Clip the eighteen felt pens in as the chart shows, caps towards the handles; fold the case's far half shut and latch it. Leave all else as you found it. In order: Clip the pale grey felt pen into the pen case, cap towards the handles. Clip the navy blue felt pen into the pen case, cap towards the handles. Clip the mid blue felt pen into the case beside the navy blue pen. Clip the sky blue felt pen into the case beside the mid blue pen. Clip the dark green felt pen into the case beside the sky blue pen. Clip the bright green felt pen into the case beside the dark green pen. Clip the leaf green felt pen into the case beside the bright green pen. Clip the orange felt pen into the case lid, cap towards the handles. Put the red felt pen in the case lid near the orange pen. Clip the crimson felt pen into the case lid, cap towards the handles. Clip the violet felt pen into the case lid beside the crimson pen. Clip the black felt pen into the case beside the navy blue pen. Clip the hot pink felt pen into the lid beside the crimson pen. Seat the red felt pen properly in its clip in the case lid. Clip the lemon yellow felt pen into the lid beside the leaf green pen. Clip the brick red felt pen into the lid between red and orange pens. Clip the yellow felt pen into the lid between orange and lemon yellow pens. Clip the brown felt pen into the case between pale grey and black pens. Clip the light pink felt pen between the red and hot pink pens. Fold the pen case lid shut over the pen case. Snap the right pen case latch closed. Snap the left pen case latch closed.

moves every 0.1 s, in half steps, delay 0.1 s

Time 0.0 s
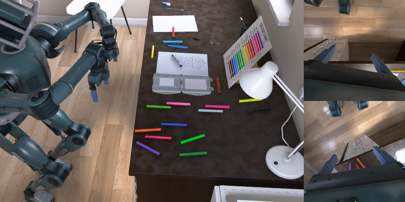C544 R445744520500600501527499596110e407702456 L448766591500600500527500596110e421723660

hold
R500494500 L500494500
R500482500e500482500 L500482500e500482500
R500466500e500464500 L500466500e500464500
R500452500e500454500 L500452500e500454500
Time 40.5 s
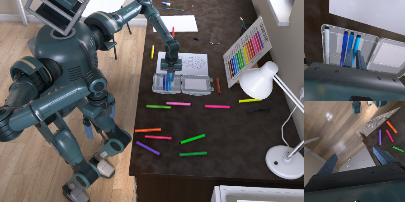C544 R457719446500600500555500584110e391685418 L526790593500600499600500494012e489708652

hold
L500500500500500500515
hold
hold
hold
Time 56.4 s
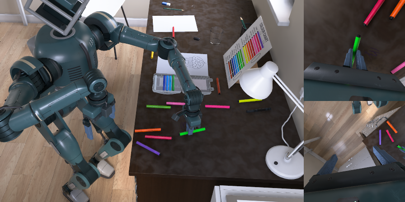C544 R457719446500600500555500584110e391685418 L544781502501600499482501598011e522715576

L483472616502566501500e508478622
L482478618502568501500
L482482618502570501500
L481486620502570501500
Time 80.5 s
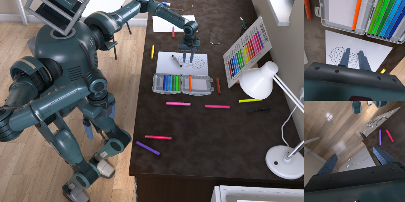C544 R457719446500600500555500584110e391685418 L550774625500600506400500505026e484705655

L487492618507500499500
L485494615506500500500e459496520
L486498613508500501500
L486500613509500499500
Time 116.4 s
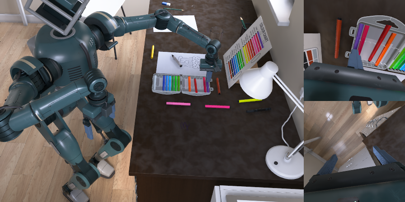C544 R457719446500600500555500584110e391685418 L578787590500600500400500505000e513714624

L502466501500502500500
L506454502498508499500
L507456503497516501500
L510476506497522501500e501486498
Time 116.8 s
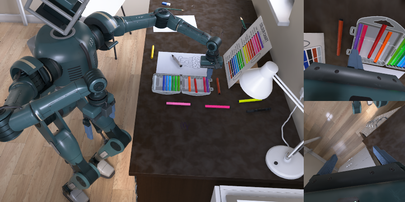C544 R457719446500600500555500584110e391685418 L578780590500600499400500509000e513712625

L510498506497526501500
L510506506497526501500
L509506504497522501500
L507502505497516501500
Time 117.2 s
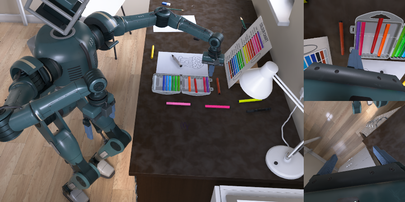C544 R457719446500600500555500584110e391685418 L581779592499600496404500529000e514711624

L505498504500510500500
L504498502500506500500
hold
L500500500
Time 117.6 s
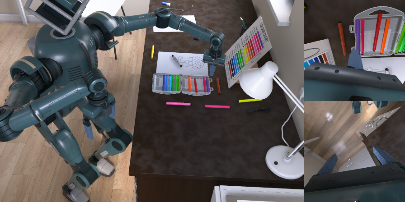C544 R457719446500600500555500584110e391685418 L582778592498600496406500534000e514712623

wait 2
B498502496
B496506490
B493511482
B490516475
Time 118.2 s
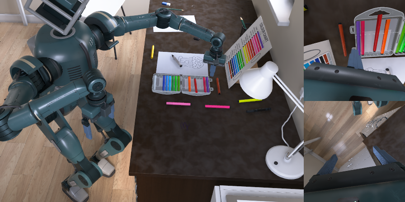C544 R455719447500600500556500583110e387685421 L582778590498600496407500536000e516712623

B487520468
B485524462
B483528456
B482531452
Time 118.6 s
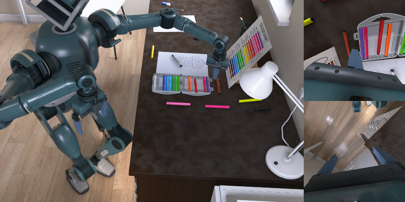C544 R445719453500600500564500577110e374685435 L586778583498600496411500545000e524712622

B481533447
B479535444
B478538440
B478539439
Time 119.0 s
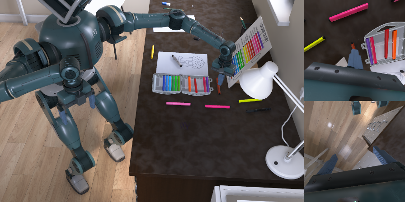C544 R431719464500600500576500565110e357685459 L591778570497600497419500559000e537712618

B478540438
B477539438
B477539438
B478538440
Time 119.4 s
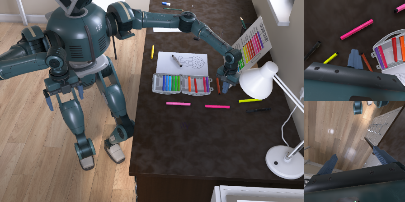C544 R415719482500600500588500548110e344685489 L594778552497600497433500574000e549712611

B479536443
B480534446
B482531451
B484528456
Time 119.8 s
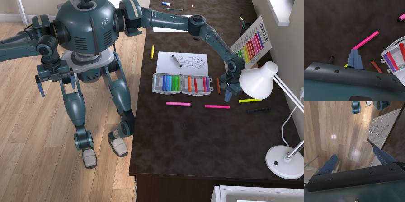C544 R407719497500600500594500535110e336685516 L594778540496600498444500583000e559712604

B486524462
L500500500 B488520468
B490516474
B492511481
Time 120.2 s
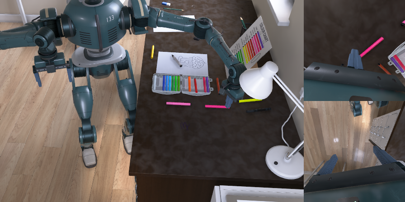C544 R402719509500600500597500524110e334685533 L593778530496600498455500589000e565712598

B495507488
hold
hold
hold
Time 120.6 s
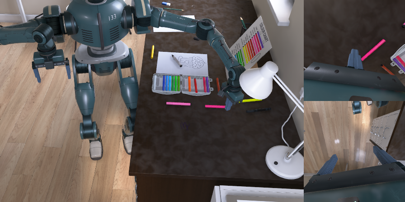C544 R401719511500600500598500522110e334685537 L592778528496600498456500590000e566712597

hold
hold
L504500502499514502527
L509502504498530504500
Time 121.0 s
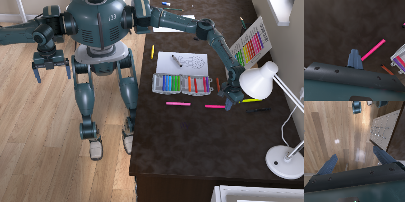C544 R401719511500600500598500522110e334685537 L592778528495600498460500592002e566712597

L511502509500548506500
L514500512501560509500
L515500515503568508500
L515500517507568505500
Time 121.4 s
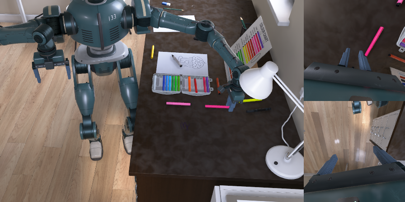C544 R401719511500600500598500522110e334685537 L596778531490599503506498600027e565713594

L515498517507570503500
L517498518507570503500
L517498516507568503500
L519498516506568500500
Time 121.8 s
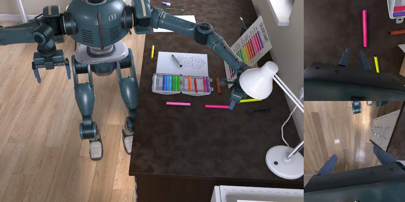C544 R401719511500600500598500522110e334685537 L600778534492599513554494584027e563714590

L520498515506568500500e496492490
L523498514506570500500
L524500510506570500500
L525502512508568501500
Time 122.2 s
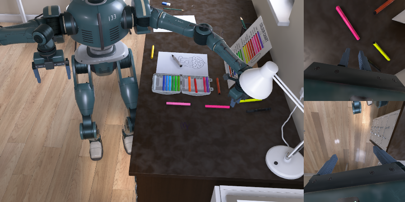C544 R401719511500600500598500522110e334685537 L604778537499598519585491552027e562713588

L526504511508568501500
L527502509508568501500
L529502508511568500500
L529504508512568498500
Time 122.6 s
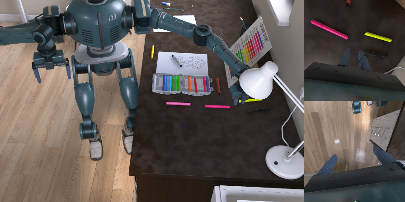C544 R401719511500600500598500522110e334685537 L610778539509597523599490504027e561713586

L529504508513568499500
L531502508513568499500e504494506
L532502507517566496500e503492503
L533500505517566494500
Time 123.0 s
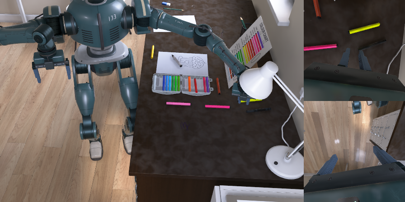C544 R401719511500600500598500522110e334685537 L616779541523594525589491455027e562713587

L532500502520566493500
L533500503519566490500
L532500500518564488500
L534500501519562486500
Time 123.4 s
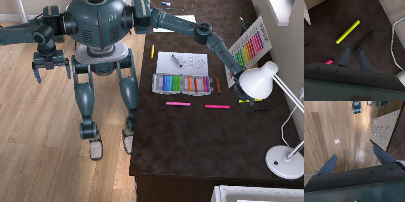C544 R401719511500600500598500522110e334685537 L623779541541588522556495417027e564712591

L531502498515558485500
L525506497512548486500
L520510499508536486500
L513514499506524491500
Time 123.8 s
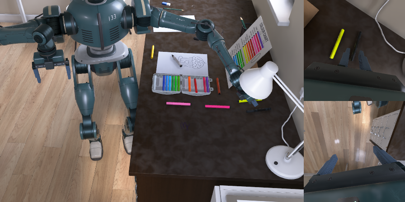C544 R401719511500600500598500522110e334685537 L629781541557581513523499403027e566712597

L507510499502512496500
L503504499501504498500
hold
hold
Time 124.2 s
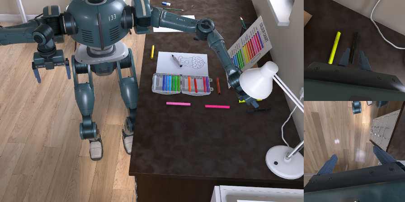C544 R401719511500600500598500522110e334685537 L630782541559580510517500401027e566713598

L513512501
L525526502
L529538503
L523540503
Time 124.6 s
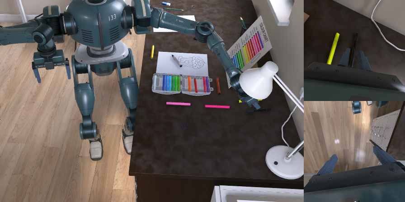C544 R401719511500600500598500522110e334685537 L635788541559580511517500402027e565716595

L513530501
L504518500
L500508500
Le500492496
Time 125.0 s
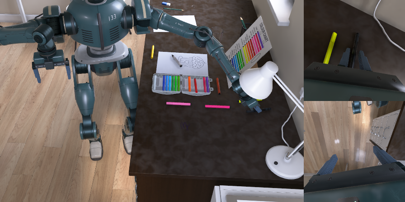C544 R401719511500600500598500522110e334685537 L636791541559580510517500402027e563719592

L500500500
hold
hold
L500500500500500500480
hold
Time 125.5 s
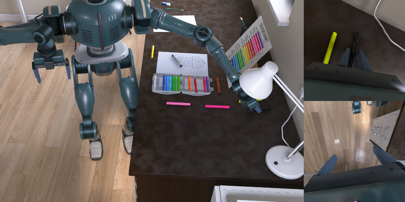C544 R401719511500600500598500522110e334685537 L636791541559580510517500402023e563718591

hold
hold
hold
hold
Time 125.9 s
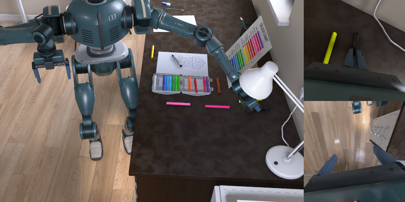C544 R401719511500600500598500522110e334685537 L636791541559580510517500402010e563718591

L500498500
L495480502500498500500
L485458505500494500500
L460444514500486500500
L432442524500478500500
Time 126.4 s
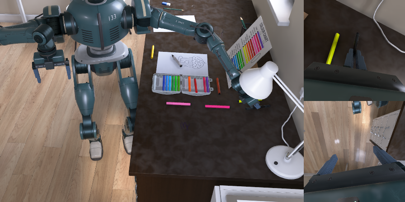C544 R401719511500600500598500522110e334685537 L631784542559580513522500402010e565713596

L414452530500472500500
L405464532500468500500
L399474535500466500500
L397480536499466502500
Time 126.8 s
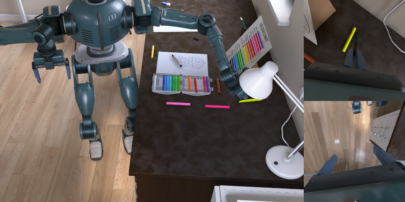C544 R401719511500600500598500522110e334685537 L612775549555580525542499409010e568708605

L395484535499466502500
L395486535501466503500
L395490535502466501500
L392492536502464501500e502494496
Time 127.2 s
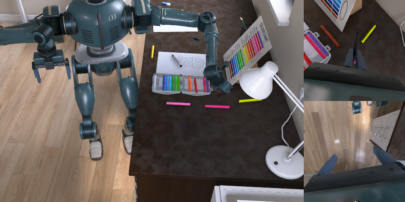C544 R401719511500600500598500522110e334685537 L590772557547580537563499422010e569708608

L391494535501464503500
L391494533501464503500
L391498533501464503500
L391498533502466501500
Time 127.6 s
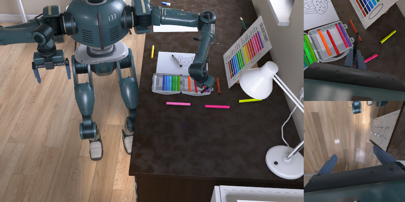C544 R401719511500600500598500522110e334685537 L567770564536580548580499440010e568708607

L391500533502466501500
L391502533501464503500
L389506535501464503500e497502481
L389508533501464503500e496502479
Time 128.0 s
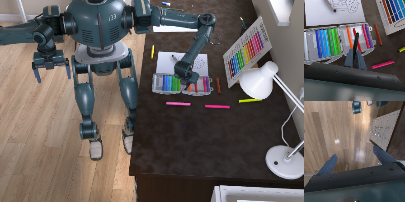C544 R401719511500600500598500522110e334685537 L544770572523580555592499462010e568709604

L390510531501466503500e495506476
L393514530501466503500
L402518529502468501500
L417520524500472500500
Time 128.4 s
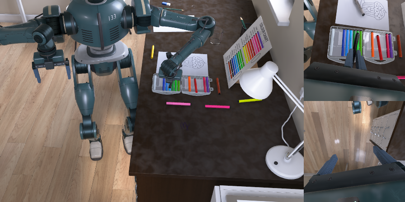C544 R401719511500600500598500522110e334685537 L523773578510580559599499484010e566711599

L439522516499480502500
L461522510501488503500
L481514505501494503500
L493506501
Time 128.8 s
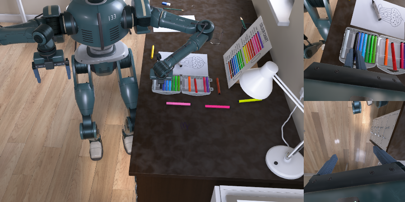C544 R401719511500600500598500522110e334685537 L514777581504580560600500494010e565713596

hold
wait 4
L501500498
hold
hold
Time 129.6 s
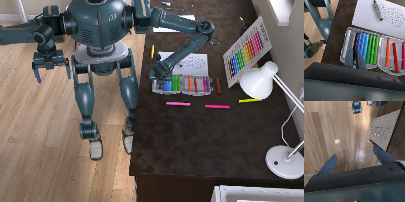C544 R401719511500600500598500522110e334685537 L514777581503580560600500495010e565713596

hold
L502508512
L502518522
L503530536498500499500
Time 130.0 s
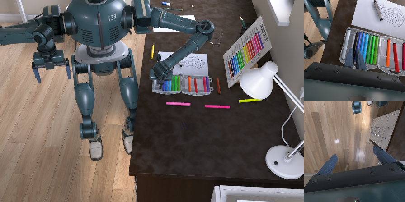C544 R401719511500600500598500522110e334685537 L514780584503580560600500495010e566714598

L502536542
L503536534
L501530520
L501520509
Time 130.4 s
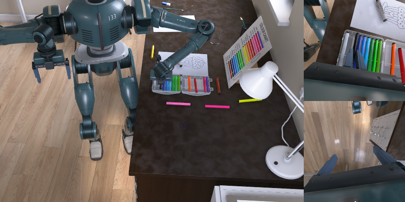C544 R401719511500600500598500522110e334685537 L514786590503580559600500495010e567716602

L500512504
L500506500
hold
hold
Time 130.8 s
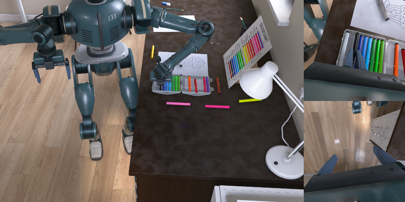C544 R401719511500600500598500522110e334685537 L514788590503580559600500495010e567717602

hold
L500500500500502500517
hold
hold
hold
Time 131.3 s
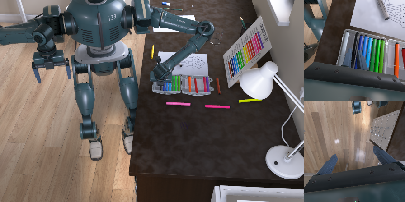C544 R401719511500600500598500522110e334685537 L514788590503580559600500494025e566717602

L501496498
L505478498498502499500
L513458495498506499500
L537446478497524501500
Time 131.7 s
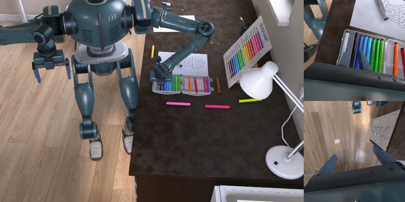C544 R401719511500600500598500522110e334685537 L516783590505581559600500492027e567715603

L565446462496542500500e504470506
L584460452496554500500e505472509
L590478448495558502500e504482512
L593490447495560502500
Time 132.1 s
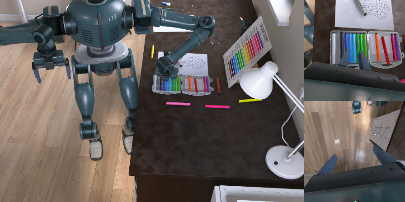C544 R401719511500600500598500522110e334685537 L529775582521583552592500462027e568710605

L594494445495562502500
L593498443494564504500
L591500442494562504500
L591504442494562504500
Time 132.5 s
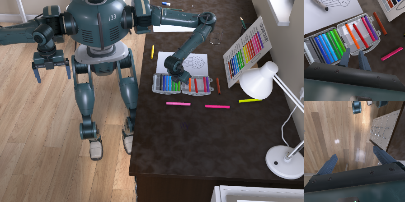C544 R401719511500600500598500522110e334685537 L549774570538586535566501425027e569708611

L591506442496562505500
L591510442496564505500
L586514442497562507500
L578518447498556506500
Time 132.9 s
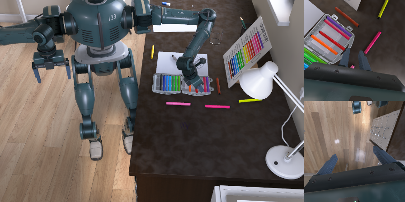C544 R401719511500600500598500522110e334685537 L568775557546588513527500404027e570708618

L566522456498548504500
L545526469498534504500
L529526482498522504500
L513518490
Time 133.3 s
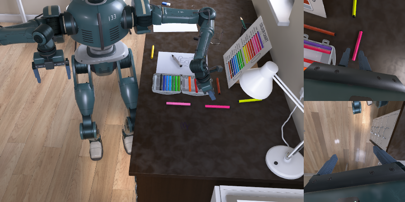C544 R401719511500600500598500522110e334685537 L580780549544590499497501400027e570709620

hold
hold
hold
hold
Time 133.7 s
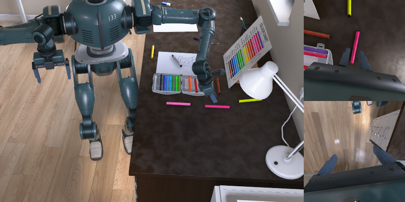C544 R401719511500600500598500522110e334685537 L581782548544590498495500400027e570709619

L509516499
L519534497
L519546495
L515548495e500502478
